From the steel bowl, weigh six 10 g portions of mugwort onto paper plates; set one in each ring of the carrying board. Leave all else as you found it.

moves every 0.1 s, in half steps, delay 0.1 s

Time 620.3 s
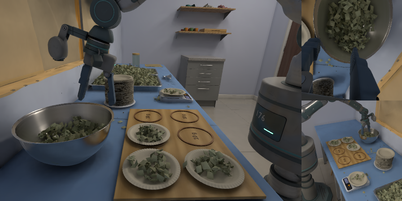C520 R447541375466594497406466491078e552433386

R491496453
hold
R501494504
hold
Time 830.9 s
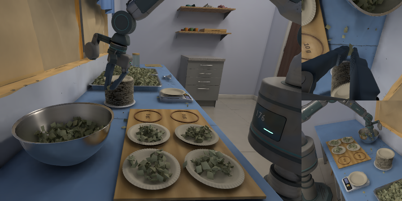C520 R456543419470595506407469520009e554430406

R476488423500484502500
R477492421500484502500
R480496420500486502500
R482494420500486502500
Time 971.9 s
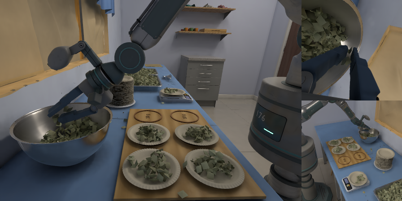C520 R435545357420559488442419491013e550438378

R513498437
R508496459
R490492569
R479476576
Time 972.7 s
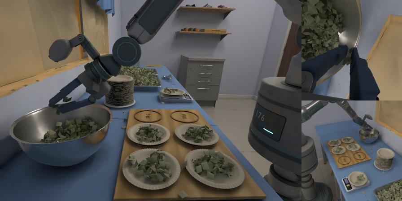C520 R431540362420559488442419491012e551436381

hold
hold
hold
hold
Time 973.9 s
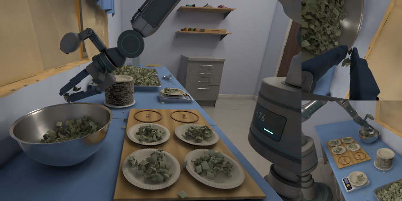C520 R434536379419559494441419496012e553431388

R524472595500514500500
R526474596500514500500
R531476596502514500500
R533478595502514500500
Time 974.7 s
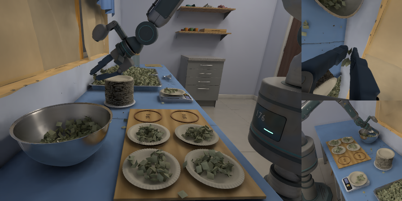C520 R445528417420559509442419507012e561420404

R546496590502514500500
R549498589500514500500
R553496589500516500500
R554496586500516500500
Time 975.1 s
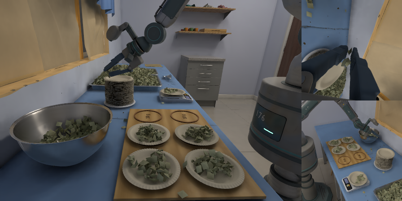C520 R453528435421559517443419513012e565417411

R557496585502516500500
R557498583502516499500
R561496581500516500500
R563498580500516500500
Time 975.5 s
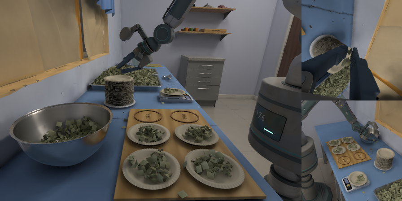C520 R464528453423559526444419519012e569415418

R565496578500516500500
R567496575502516499500
R570496572502518499500
R573498572502518499500
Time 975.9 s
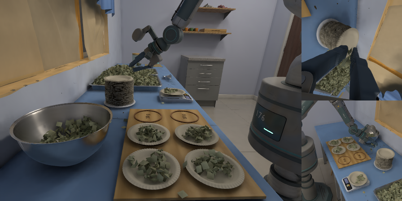C520 R476528469426559533447419525012e575412424

R575500570500516500500
R576504568500516500500
R576510565500516500500
R578520558502518499500
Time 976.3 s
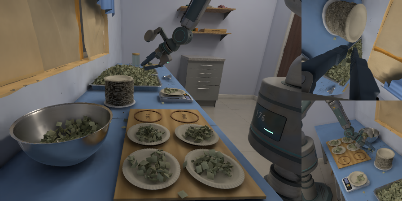C520 R491528483430559541450419530012e580410430

R576530555502516499500
R577540552502516499500
R576546551500516500500
R575548546500516500500
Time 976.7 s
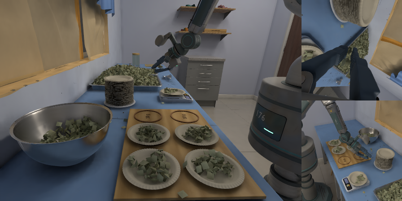C520 R506534495435559549453419535012e583412437

R577548544500516500500
R578550539500514500500
R577550538500514500500
R574552535501514499500
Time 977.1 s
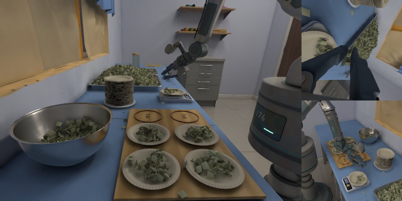C520 R520544504440559555457419540012e584418446

R561556527501512499500
R544558518500510497500
R526544508488506489500
R513524498478502480504
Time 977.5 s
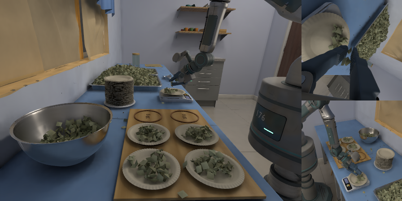C520 R533556510445559559460419544012e584426455

R507506495472500475500
R504502496470500473515
R499496501470502473500
R495492506469500472518
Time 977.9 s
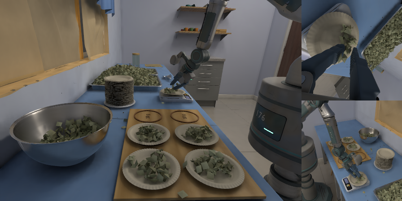C520 R534560510456576548449435556030e586423454

R487490512469500472500
R483494519470500474520
R479504524470500473500
R482512524472500475500
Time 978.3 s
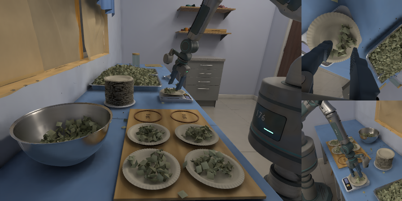C520 R531559513472591531439459568062e586422454

R488508513482500484500
R497502503493500493500
hold
hold
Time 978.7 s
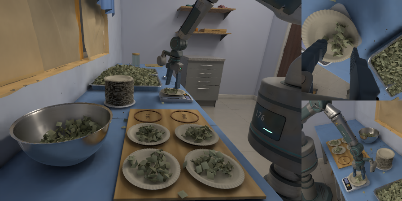C520 R528561517484597518435476572064e583429457

hold
hold
hold
R503496497
R502496494
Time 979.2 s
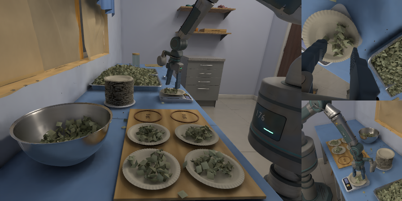C520 R528561517484597518435476572064e583429457

hold
hold
hold
R511476488507500507478
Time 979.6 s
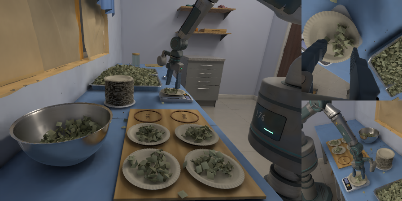C520 R529561516484597518435476572064e583429457

R518456473513498512468
R516454442513494512500
R508472416507490507477
R503492397503488503500
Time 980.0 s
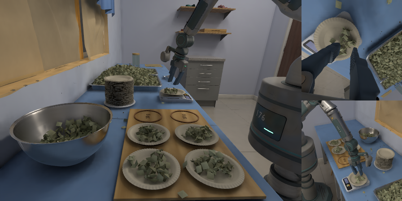C520 R531555509477594524435467568030e586420452

R504498388500486500497
R508502384499484501500
R511502384499484501500
R517502385500484500500
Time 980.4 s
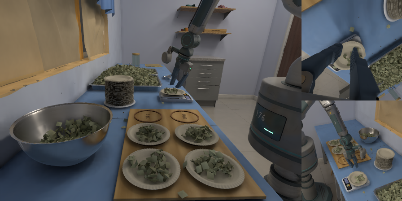C520 R532555487474594523429465561027e586413442

R517502391499484498500
R512500426
R505500466499496498497
hold
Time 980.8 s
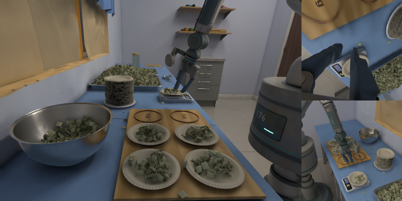C520 R535556469472594521424465555027e585409434

R500496500
hold
hold
hold
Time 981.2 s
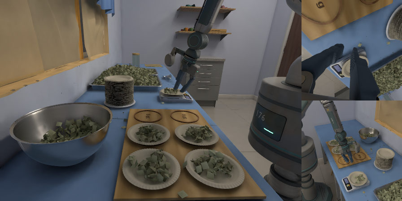C520 R535556469473594520424466555024e585409434

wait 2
R460492482500492500500
R417486464500484500500
R388482449500478500500
R391482442500480500500
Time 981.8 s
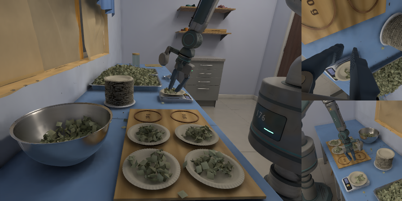C520 R524554465471594518420466549024e582409431

R396482436501480502500
R399482433501480502500
R402484427499478503500
R404484423498478501500
